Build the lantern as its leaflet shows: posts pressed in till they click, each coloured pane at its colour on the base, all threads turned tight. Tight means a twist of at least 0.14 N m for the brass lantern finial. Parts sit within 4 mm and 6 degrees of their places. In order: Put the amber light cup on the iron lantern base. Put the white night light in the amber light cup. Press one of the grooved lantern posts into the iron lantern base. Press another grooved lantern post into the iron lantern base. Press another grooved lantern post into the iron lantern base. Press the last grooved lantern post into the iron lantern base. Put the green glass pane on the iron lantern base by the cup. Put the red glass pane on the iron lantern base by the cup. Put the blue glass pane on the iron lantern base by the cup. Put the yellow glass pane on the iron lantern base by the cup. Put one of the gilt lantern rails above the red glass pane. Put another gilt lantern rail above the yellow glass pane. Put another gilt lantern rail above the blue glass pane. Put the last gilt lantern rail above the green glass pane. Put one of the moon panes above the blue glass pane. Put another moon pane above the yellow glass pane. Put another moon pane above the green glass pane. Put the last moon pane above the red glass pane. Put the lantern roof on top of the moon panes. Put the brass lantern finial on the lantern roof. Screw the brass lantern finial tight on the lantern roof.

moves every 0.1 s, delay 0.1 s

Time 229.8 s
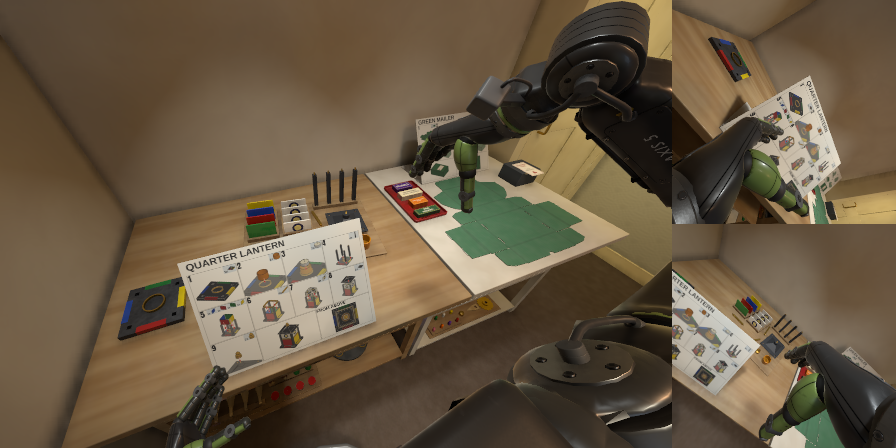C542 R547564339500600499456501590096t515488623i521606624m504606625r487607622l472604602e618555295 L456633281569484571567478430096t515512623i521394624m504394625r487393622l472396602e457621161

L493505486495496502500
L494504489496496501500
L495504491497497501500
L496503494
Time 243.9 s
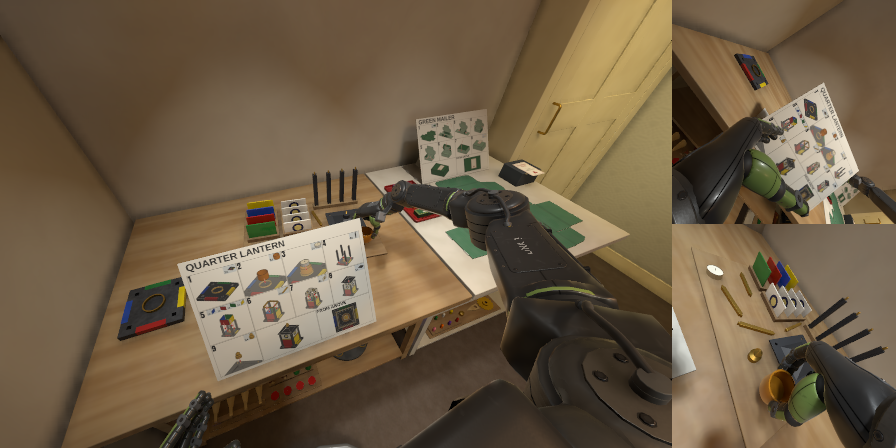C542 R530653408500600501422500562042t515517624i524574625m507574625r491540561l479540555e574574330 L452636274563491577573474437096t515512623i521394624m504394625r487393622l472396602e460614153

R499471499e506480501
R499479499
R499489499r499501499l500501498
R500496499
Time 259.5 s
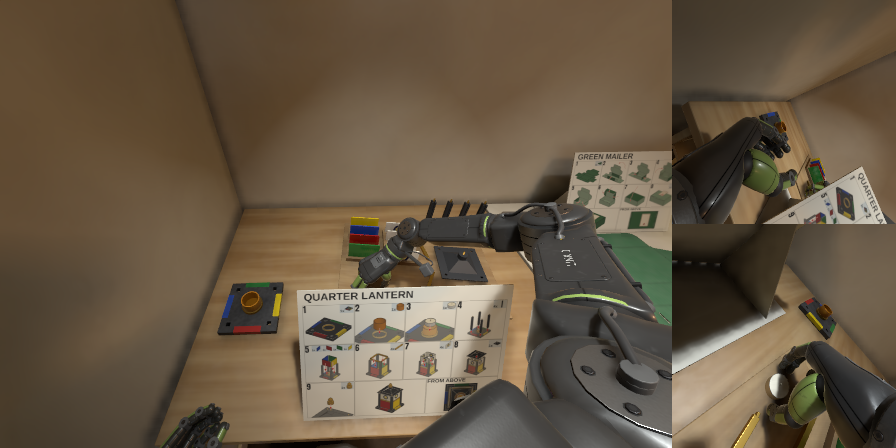C542 R530667356500600500405500469054t515512624i524581625m507582625r490540566l478539559e592575321 L452636274563491577573474437026t515473624i521433625m504433626r488432622l473430609e460614153

hold
R499499499
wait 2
Rt500506500i500495500m500495500
hold
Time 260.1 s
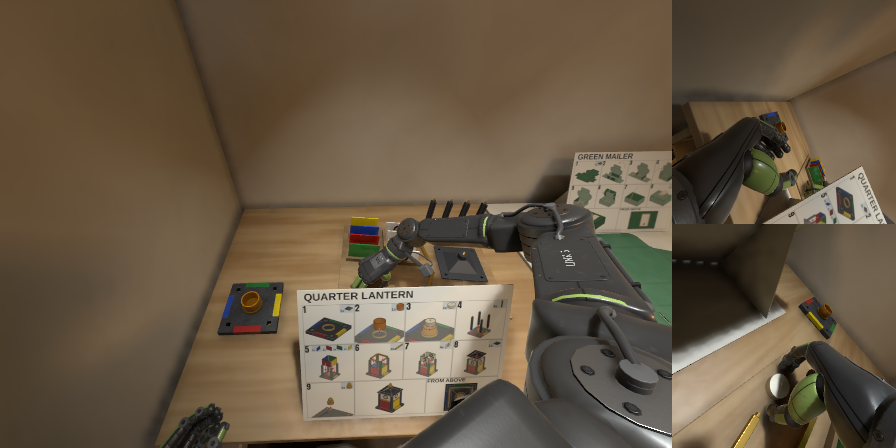C542 R530667356500600500405500469054t515512624i524581625m507582625r490540566l478539559e592575321 L452636274563491577573474437026t515473624i521433625m504433626r488432622l473430609e460614153

Ri500495500
Rt500504500i500495500m500495500
Rt500503500i500495500
Rt500503500i500495500m500496500
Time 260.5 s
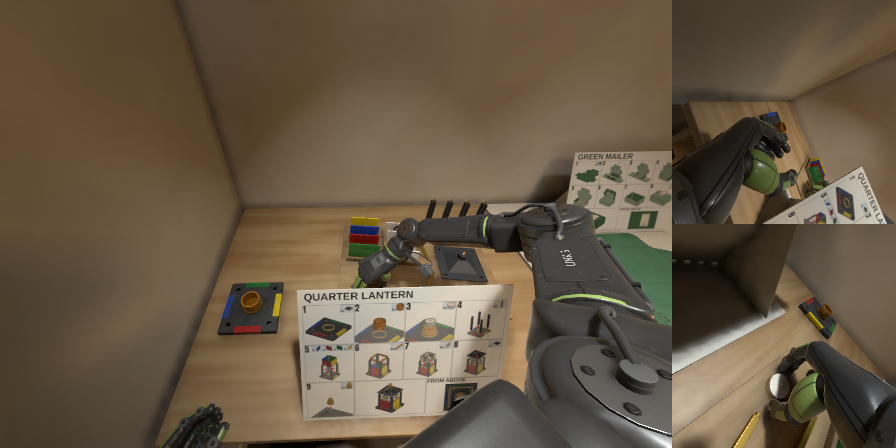C542 R530667356500600500405500469043t515518624i524576625m507577625r490540566l478539559e592575321 L452636274563491577573474437026t515473624i521433625m504433626r488432622l473430609e460614153

Rt500504500i500495500m500496500
Ri500495500m500496500
Rt500501500i500499500m500496500
Rt500499500m500496500
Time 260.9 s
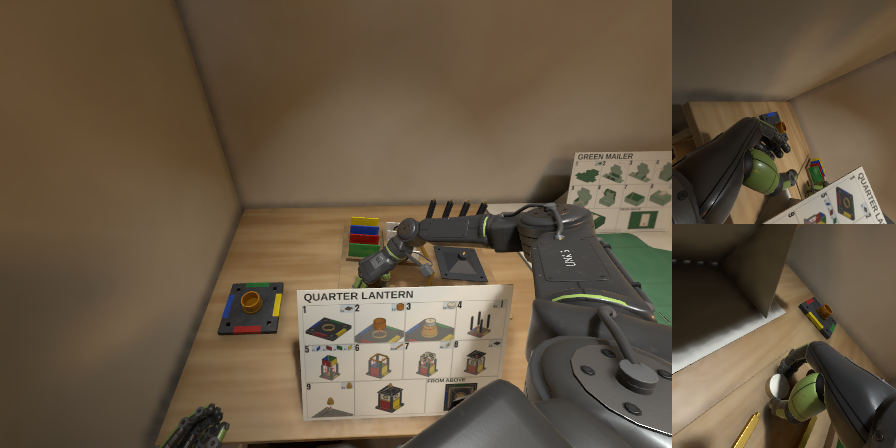C542 R530667356500600500405500469034t515521624i524570626m507571625r490540566l478539559e592575321 L452636274563491577573474437026t515473624i521433625m504433626r488432622l473430609e460614153

Rt500502500i500497499m499500500
Rt500507499i499495499m500499499r500500499l501500499
Rt501512498i499493499m500498499r500500497l501500497
Ri499494499m500496499
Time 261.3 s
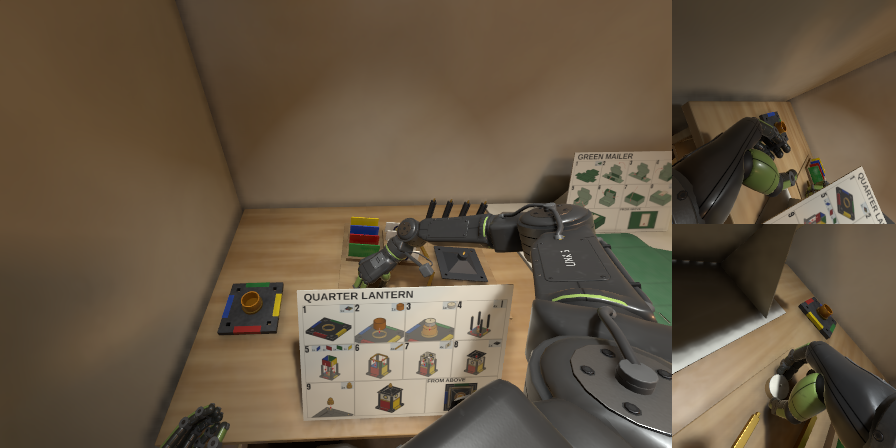C542 R530667356500600500405500469033t515521624i524569625m506569625r490540566l479539559e592575321 L452636274563491577573474437026t515473624i521433625m504433626r488432622l473430609e460614153

R499498500t501511498r500500497
R499491500i499493499m500496499r500500497l501500498
R498483499t501511498m500496499l501500498
R493476498r500500497l500500498
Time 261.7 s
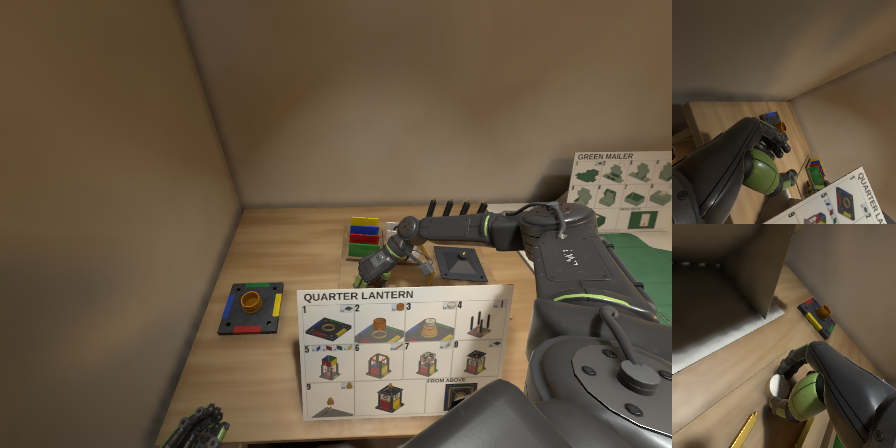C542 R530666356500600500405500468032t515522624i524569626m506569625r490540562l479539556e592575321 L452636274563491577573474437026t515473624i521433625m504433626r488432622l473430609e460614153

R485474498r500500497l500500498
R470481496t501512498i499493498l500500498e489491509
R456489494r500501497l500501498e479494514
R450493494499500500500e474499515
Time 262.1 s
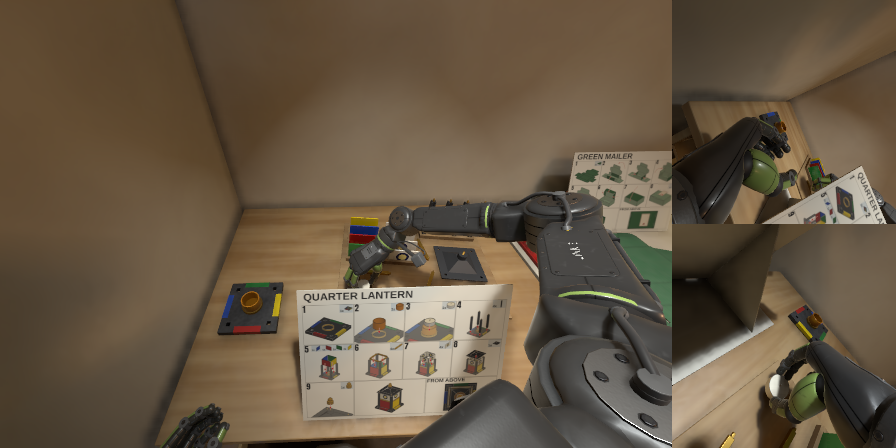C542 R520656355500600500405500468032t515522624i524569626m506569625r490540559l479539553e592571323 L452636274563491577573474437026t515473624i521433625m504433626r488432622l473430609e460614153

R450494494e472501514
R449493494m500495499r499501499l500501499e467500515
R450493493e467498513
R450493493e465499512
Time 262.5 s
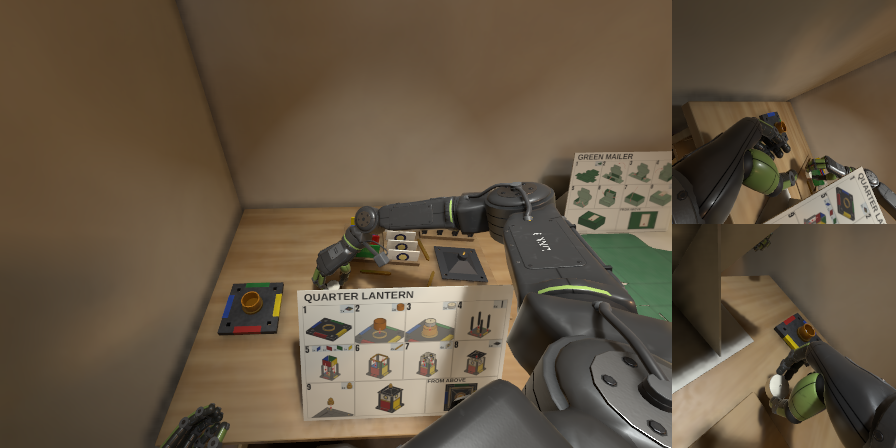C542 R501654353500600499405500469032t515522624i524569626m506569625r490541557l479541552e579570329 L452636274563491577573474437026t515473624i521433625m504433626r488432622l473430609e460614153

R450493493r500502499l500501499e464498510
R450494494e462499508
R450494493e460500506
R451494493e459500504
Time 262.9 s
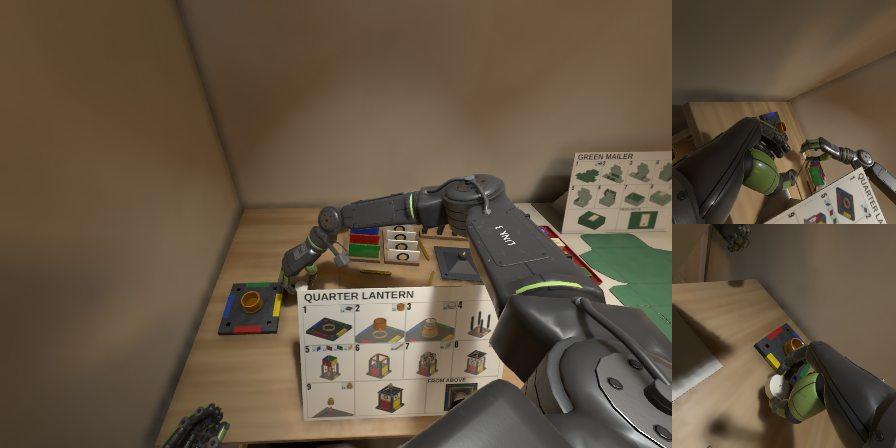C542 R477651351500600499405500469032t515522624i524569626m506569625r490543556l478542551e563570334 L452636274563491577573474437026t515473624i521433625m504433626r488432622l473430609e460614153

R451493494
R453493494
R455494493
R461498494
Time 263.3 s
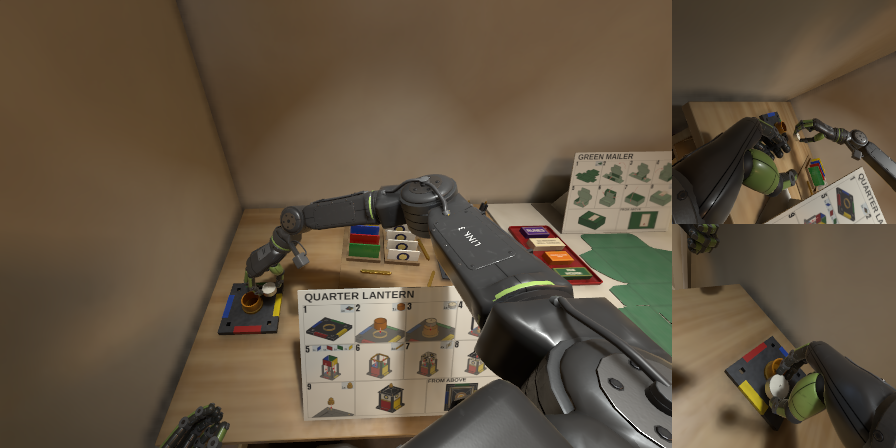C542 R456649349500600499405500469032t515522624i524569626m506569625r490543556l478542551e544570335 L452636274563491577573474437026t515473624i521433625m504433626r488432622l473430609e460614153

R470503495e471505493
R483508497e482506494
R493510499e490507496
R499507500
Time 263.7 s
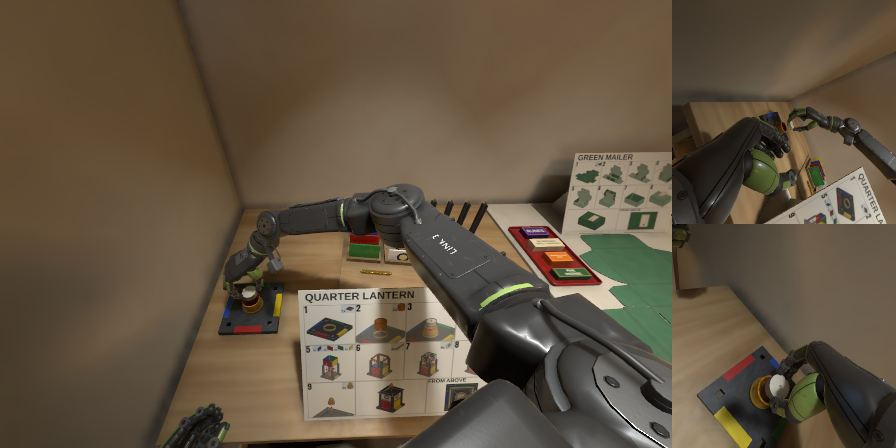C542 R445652347500600500405500469032t515522624i524569626m506569625r490543556l478542551e531573333 L452636274563491577573474437026t515473624i521433625m504433626r488432622l473430609e461614153

hold
L501499499
hold
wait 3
R502499500
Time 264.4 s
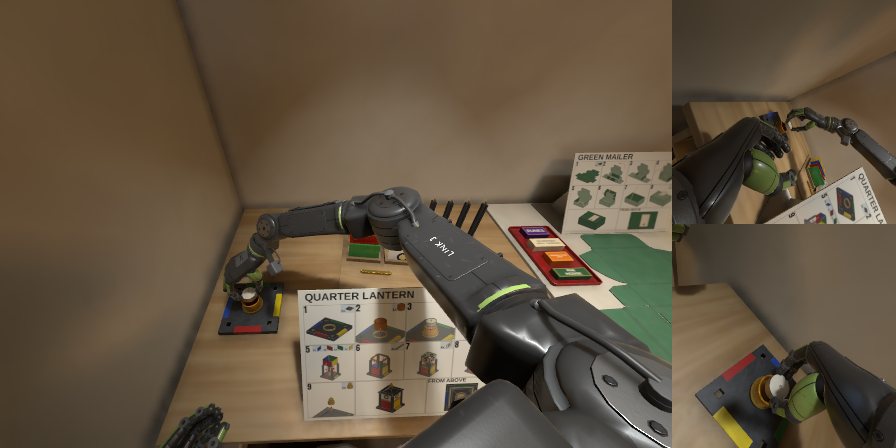C542 R444653347500600500405500469032t515522624i524569626m506569625r490543556l478542551e530575332 L452636274563491577573474437026t515473624i521433625m504433626r488432622l473430609e461614153

hold
hold
hold
R500503499502500501500
R500507499502500502500
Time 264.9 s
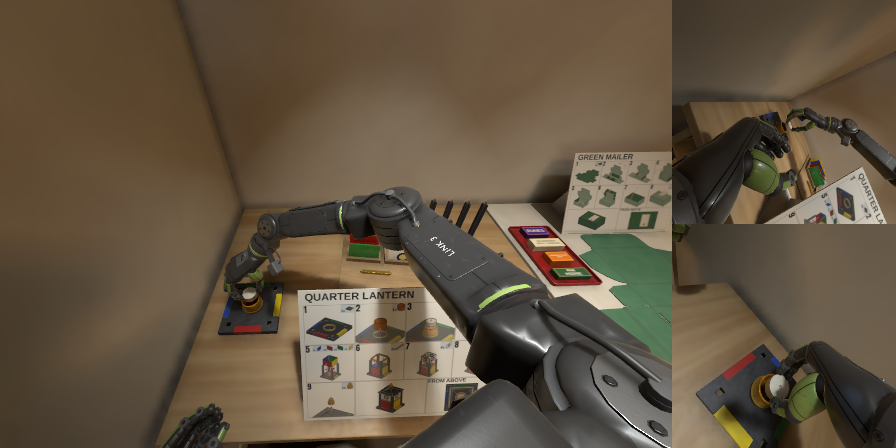C542 R444653348500600500405500469032t515522624i524569626m506569625r490543556l478542551e530575333 L452636274563491577573474437026t515473624i521433625m504433626r488432622l473430609e461614153

R500509499
R500507500501500501500
R500504499
hold
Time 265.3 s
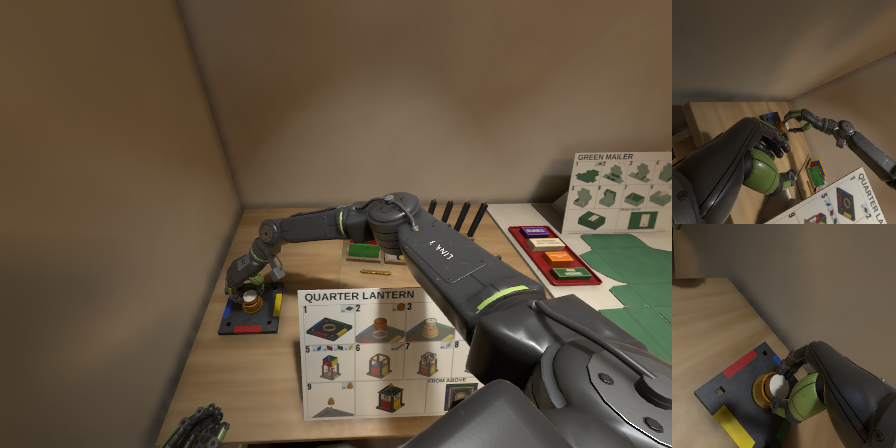C542 R444656348498600502405499469032t515522624i524569626m506569625r490543556l478542551e531577332 L452636274563491577573474437026t515473624i521433625m504433626r488432622l473430609e461614153

Rt502512497m499496498
hold
hold
Rt501506499i500496499m500498499
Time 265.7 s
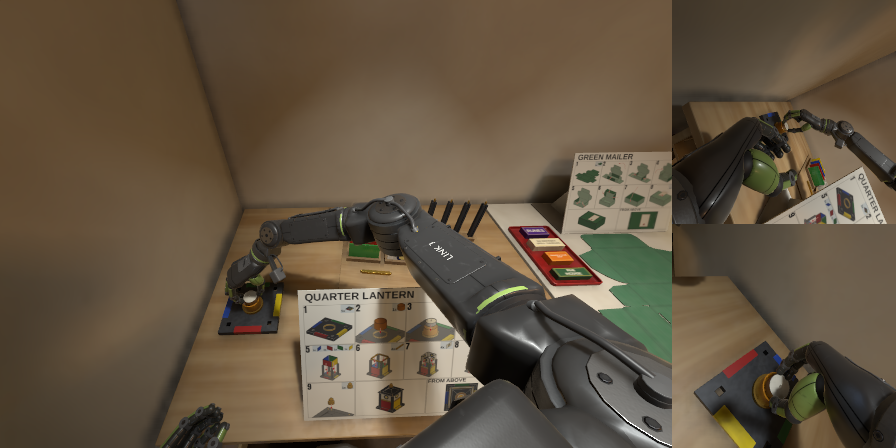C542 R444657348498600502405499469032t515522624i524569626m506569625r490543556l478542551e531578332 L452636274563491577573474437026t515473624i521433625m504433626r488432622l473430609e461614153

Rt499500500i500499500m501500500
Rt499498500i500502500m501502500
Rt499496500i500504500m500504500
Rt500490500i500512499m500512500r500499502l500499501
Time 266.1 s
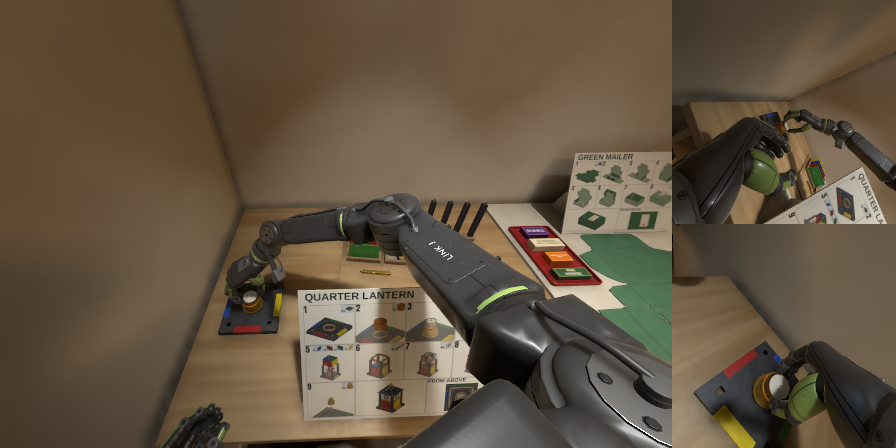C542 R444657348498600502405498469034t515520624i524570626m506569625r490543556l478542551e531578332 L452636274563491577573474437026t515473624i521433625m504433626r488432622l473430609e461614153

Ri500512499r500497503l501497503
Rt500494500i500508500r500498506l500499504
Rt500499500r500499504l500499503
Rl501499506
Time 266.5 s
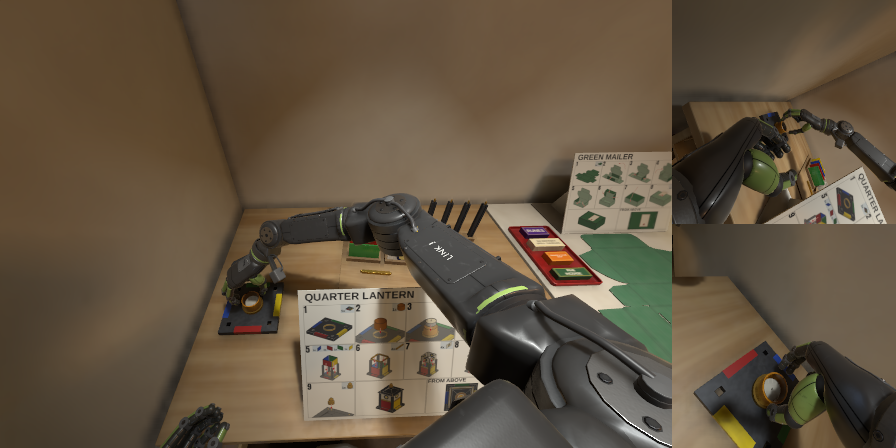C542 R444657348498600502405498469054t515512624i524581625m506580625r490541558l478540553e531578332 L452636274563491577573474437026t515473624i521433625m504433626r488432622l473430609e461614153

Ri500499500r500501504
R501496499
R501490499r500500502
R501484500r500500502
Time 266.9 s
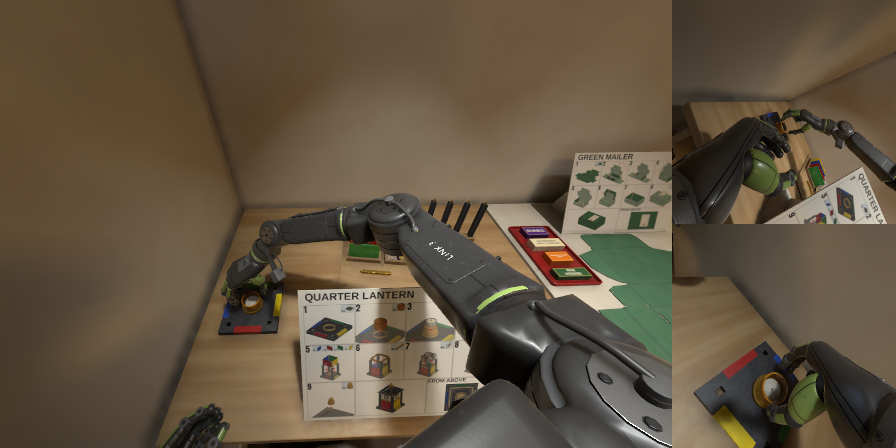C542 R444656347498600502405498468054t515512624i524581625m506581625r490541564l479539559e531577332 L452636274563491577573474437026t515473624i521433625m504433626r488432622l473430609e461614153

R501481500r500499501
R500481499
R500484499
R501490499
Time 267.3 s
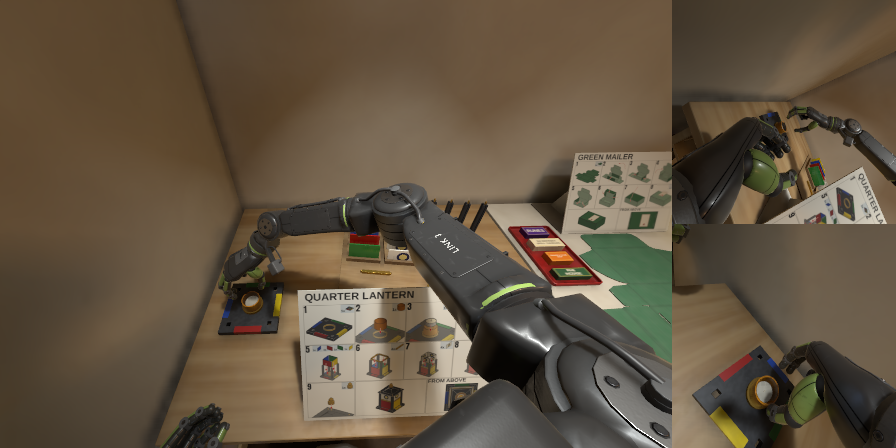C542 R444649348498600502405498469054t515512624i524581625m506581625r490540566l479539559e533573333 L452636274563491577573474437026t515473624i521433625m504433626r488432622l473430609e461614153

R501495499
hold
hold
hold
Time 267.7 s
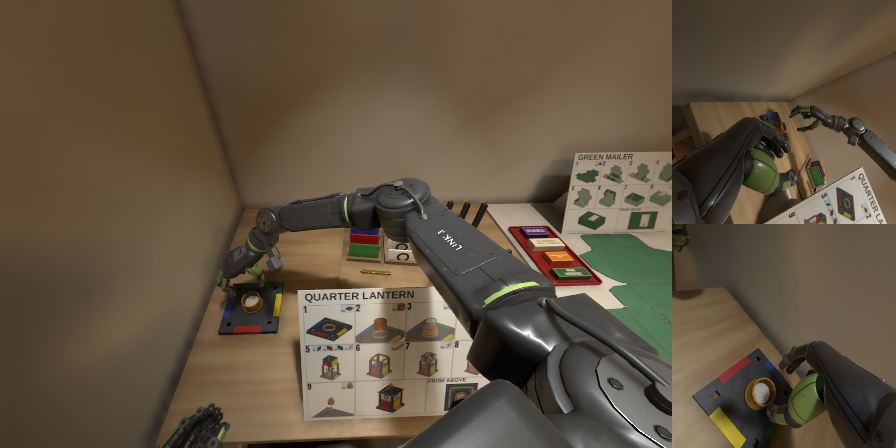C542 R444647347498600502405499469054t515512624i524581625m506581625r490540566l479539559e533571334 L452636274563491577573474437026t515473624i521433625m504433626r488432622l473430609e461614153

Ri499501500m500499500
Rt500494501i498507501m499490497
Rt500486501i495515501m499471480
Rt500480499i494518499m499465462
Rt500482498i494517497m500475456
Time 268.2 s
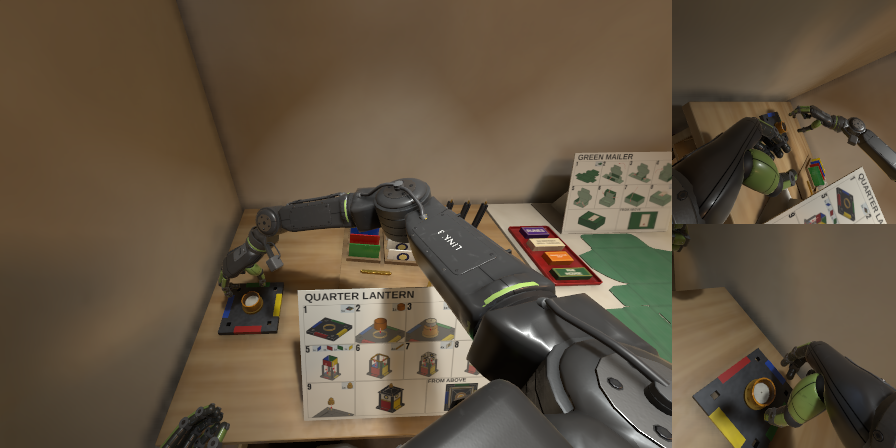C542 R444647348498600502405499469059t515503625i521593627m506561613r490540566l479539559e533571334 L452636274563491577573474437026t515473624i521433625m504433626r488432622l473430609e461614153

Ri498510498
Ri498505499m501499488
Rm501499496
hold
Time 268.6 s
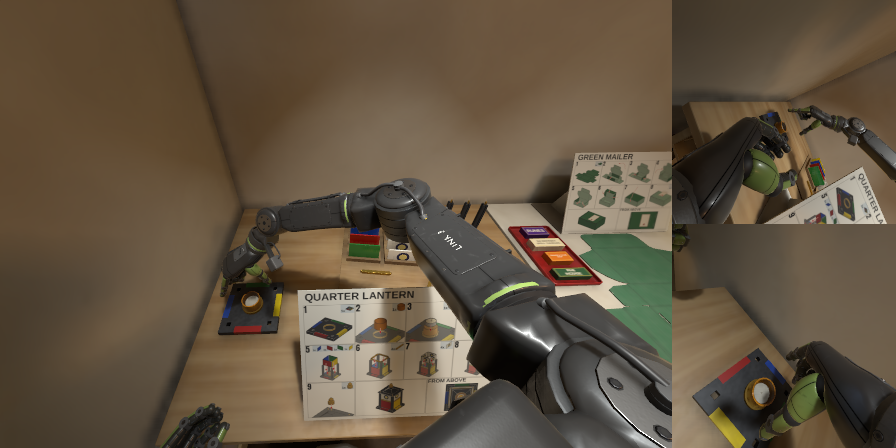C542 R444647348498600502405499469072t515488623i517606624m506544577r490540566l479539559e533571334 L452636274563491577573474437026t515473624i521433625m504433626r488432622l473430609e461614153

R504498501500501500500t500511501i499489501e503495501
R511497505500504500500i499484501m500500499e510492503
R519495510500508500500t500514501i499485501e518490505
R527493513500511500500t500512500i500487500e526488506
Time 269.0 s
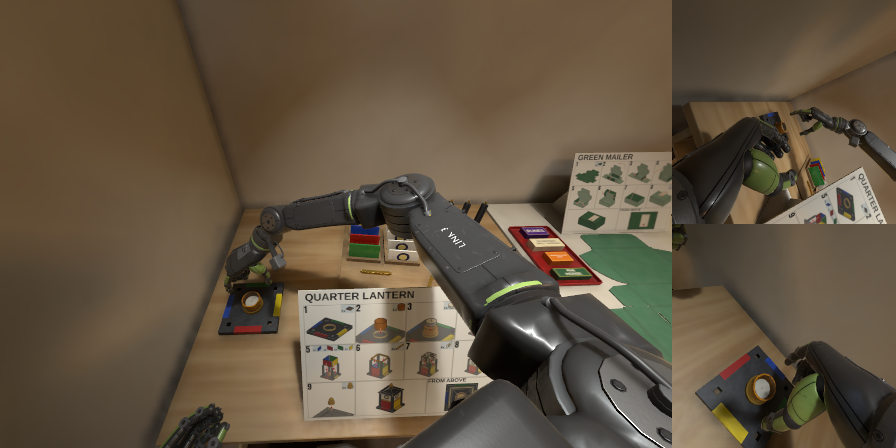C542 R446647349498600502404499471058t515497624i515595625m506543575r490540566l479539559e535570334 L452636274563491577573474437026t515473624i521433625m504433626r488432622l473430609e461614153

R534491516500513500500t500512500i500487500e534484505
R540489520500515501500t500512500i500488500e537480504
R543489522500517501500t500511500i500488500e537478502
R544489522499518500500t500510500i500495500e535479499
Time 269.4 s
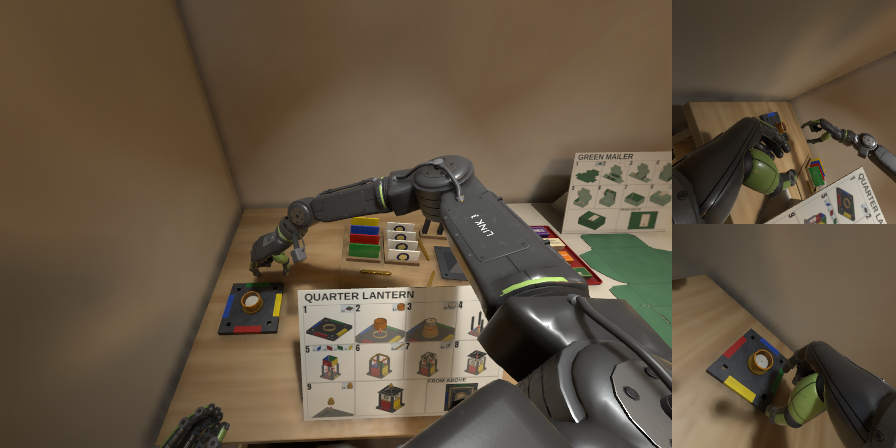C542 R462643357498600503400498494033t515512625i515577625m506543574r490540566l479539559e549562336 L452636274563491577573474437026t515473624i521433625m504433626r488432622l473430609e461614153

R544489522499518500500t500509500i500495500e534481497
R544489521499517500500t500500499i500497500
R544489522499517499500t501504499i501490499m500500498r500500499l500501499e534489493
R544489522500518499500t501500500i500499500m500501500r500500501l500501500e536496491
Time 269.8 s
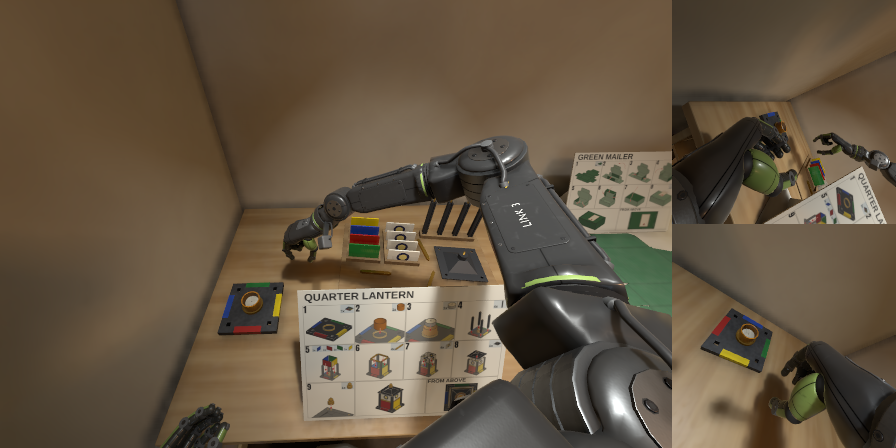C542 R482638367498600502402498521022t515520624i515571625m506543574r490540566l479539559e564554335 L452636274563491577573474437026t515473624i521433625m504433626r488432622l473430609e460614153

R544489522500518500500t500506500i500496499m500500499r500500499e537500489
R543489522500517500500t500502500i500503500m500500501r500500501l500500501e534501488
R543489522500517500500t500502500i500498500e532503487
R543489522499518500500i500502501
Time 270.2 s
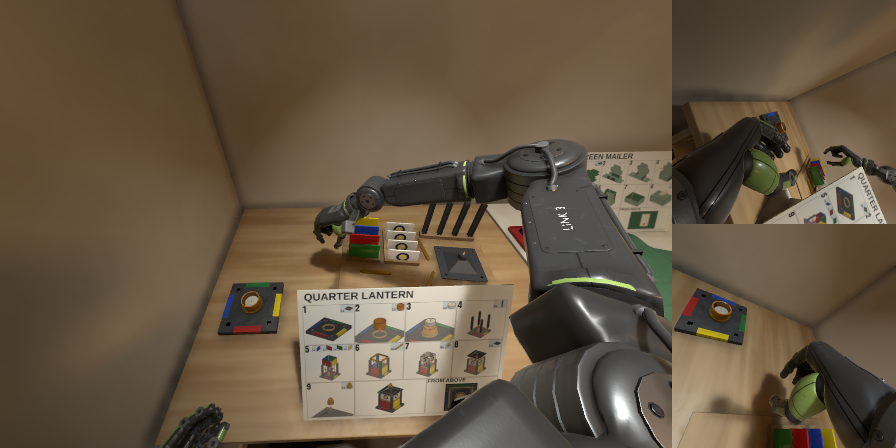C542 R501634377499600502411498546017t515524624i515568625m506543574r490540566l479540559e580553330 L452636274563491577573474437026t515473624i521433625m504433626r488432622l473430609e460614153

R543490522499518499500
R543489523500517499500
R543489522500517500500
R543489522500518500500
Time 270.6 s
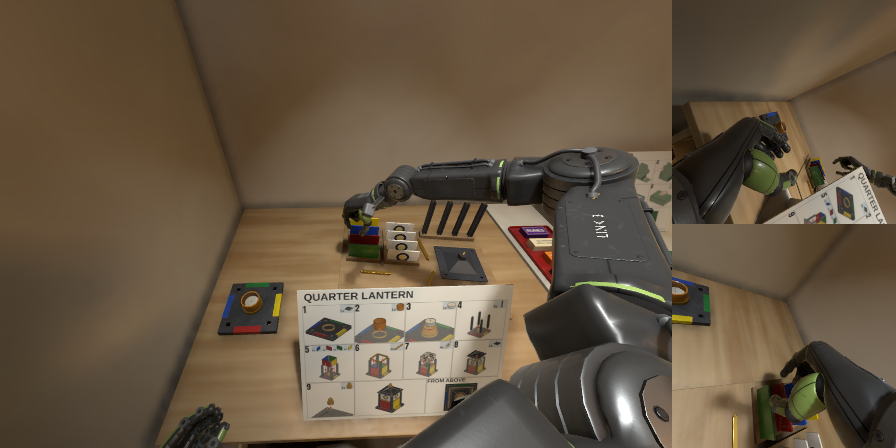C542 R521630386499600502427498568018t515524624i515569626m506543574r490540566l479539560e591553324 L452636274563491577573474437026t515473624i521433625m504433626r488432622l473430609e460614153

R543489522500518499500
R542488523500517500500
R543489523500517500500
R543490522500518499500
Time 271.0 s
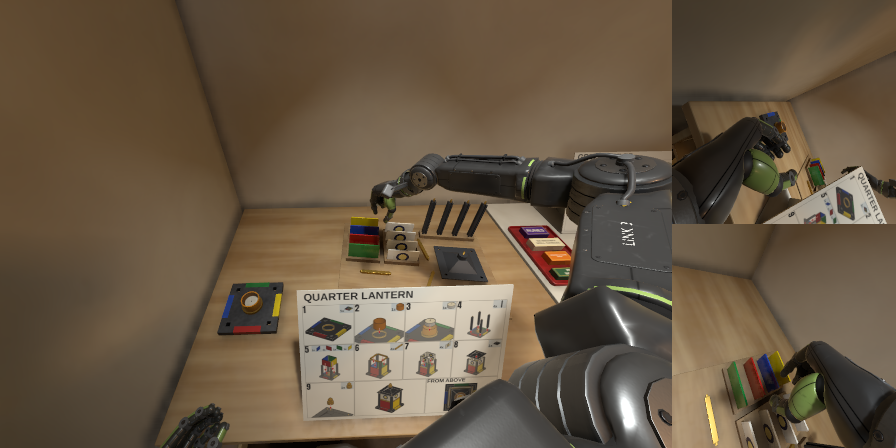C542 R538626395499600501445498584018t515524624i515569626m506543574r490540566l479539560e598553319 L452636274563491577573474437026t515473624i521433625m504433626r488432622l473430609e460614153

R543489522500518499500
R543489522499518500500
R543489522499518500500
R543489522500517500500e497496503
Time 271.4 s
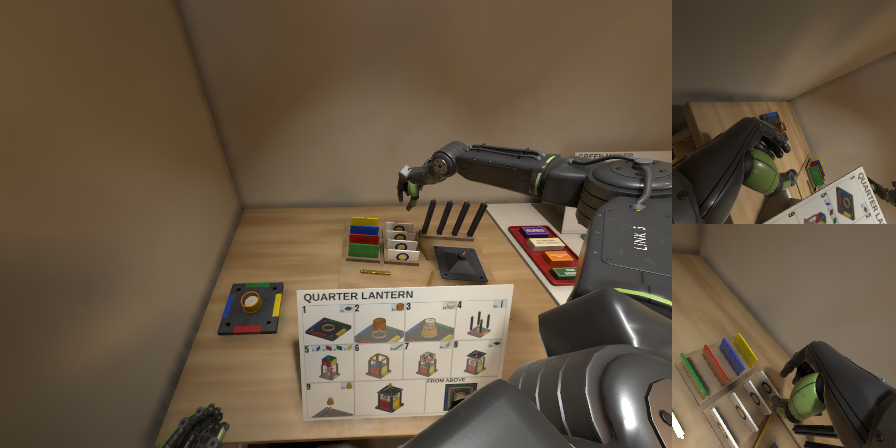C542 R560621406500600500473500596018t515524624i515569626m506543574r490540566l479539560e600554317 L452636274563491577573474437026t515473624i521433625m504433626r488432622l473430609e460614153

R542489522500517500500
R541489522500517499500
R538493519500516499500
R532496517501514500500
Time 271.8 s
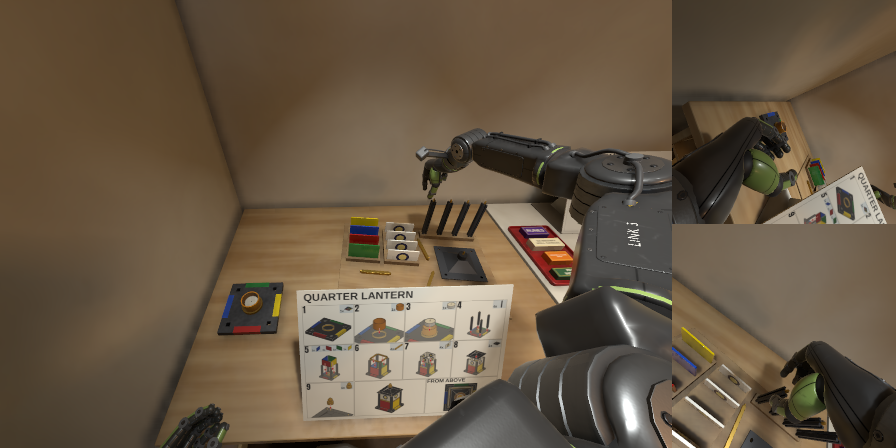C542 R579617415500600500499500600018t515524624i515569626m506543574r490540566l479539560e598553318 L452636274563491577573474437026t515473624i521433625m504433626r488432622l473430609e460614153

R522502511500509500500
R510508506500505499500
R503509502
hold
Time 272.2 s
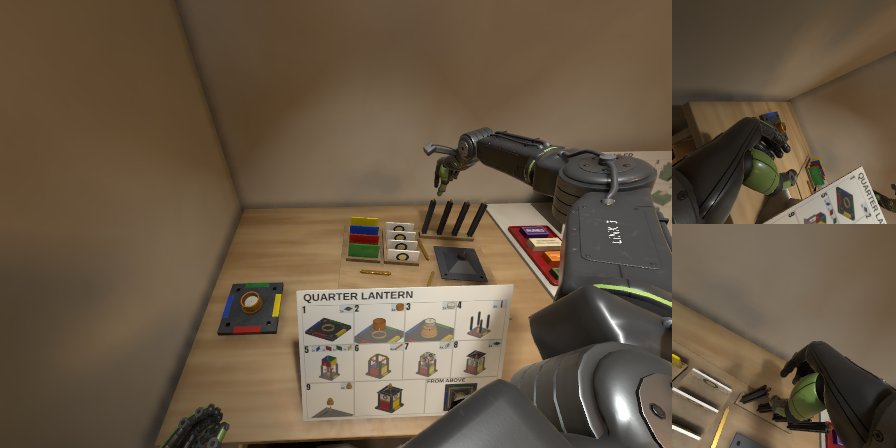C542 R587619420500600500511500599018t515524624i515569626m506543574r490540566l479539560e595555321 L452636274563491577573474437026t515473624i521433625m504433626r488432622l473430609e460614153

hold
hold
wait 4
R498499499
hold
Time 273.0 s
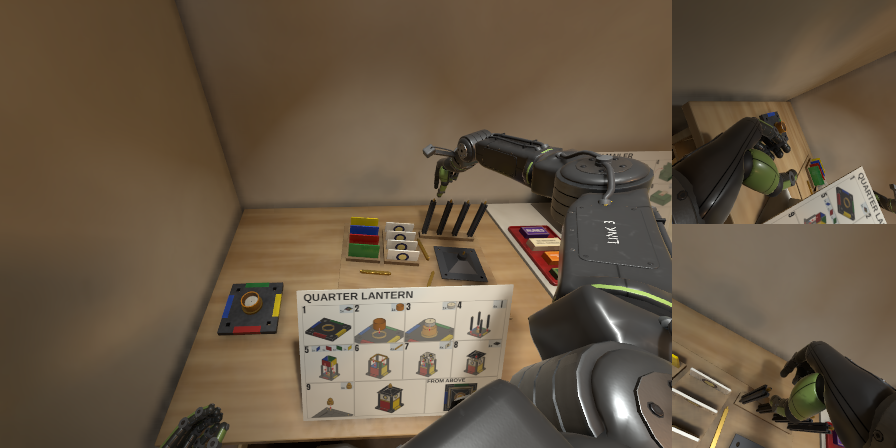C542 R587620420500600500511500599018t515524624i515569626m506543574r490540566l479539560e594555321 L452636274563491577573474437026t515473624i521433625m504433626r488432622l473430609e460614153

hold
hold
R498504498
R498511498500499500500
R498516498
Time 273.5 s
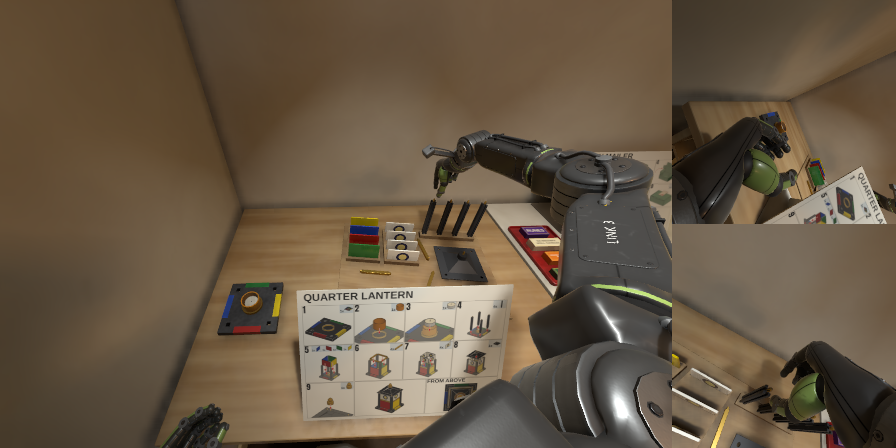C542 R587621420500600500511500599018t515524624i515569626m506543574r490540566l479539560e594555321 L452636274563491577573474437026t515473624i521433625m504433626r488432622l473430609e460614153

R498518498
R499518499500500499500
R500518499
R500515499
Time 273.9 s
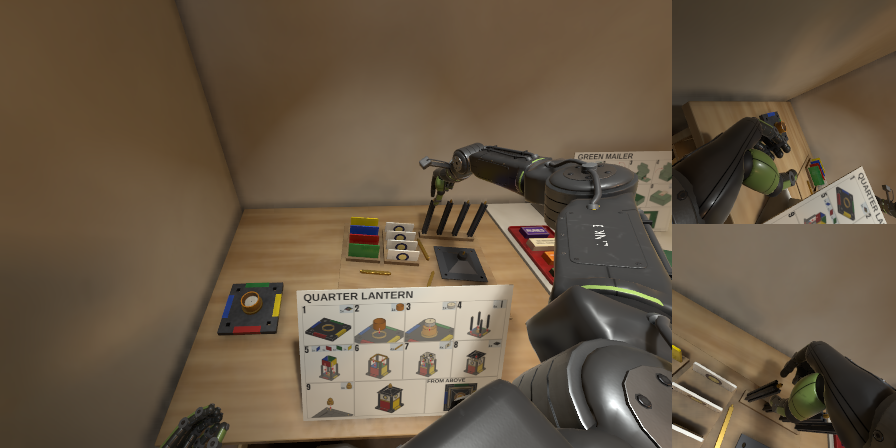C542 R586629419500600500510500599018t515524624i515569626m506543574r490540566l479539560e593559322 L452636274563491577573474437026t515473624i521433625m504433626r488432622l473430609e460614153

R499511499
R499505499
hold
hold
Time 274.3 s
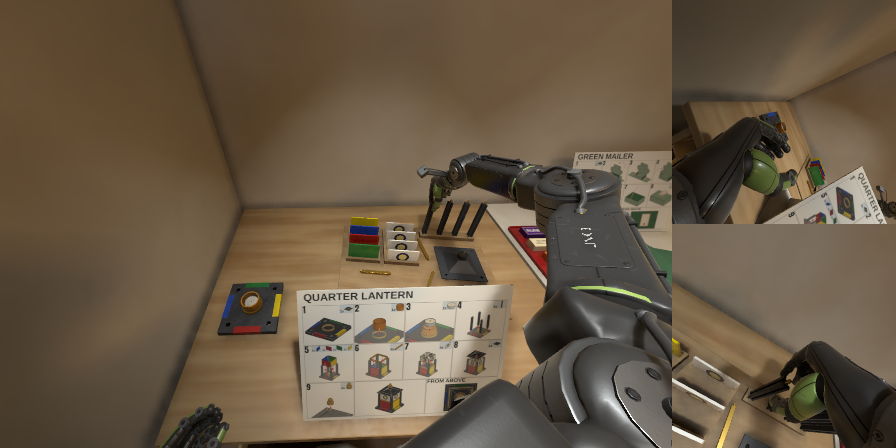C542 R587634419501600500510500600018t515524624i515569626m506543574r490540566l479539560e592561323 L452636274563491577573474437026t515473624i521433625m504433626r488432622l473430609e460614153

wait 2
Rt500504501i500494500
hold
Rt500505500i500494500
Rt500506500i500493500
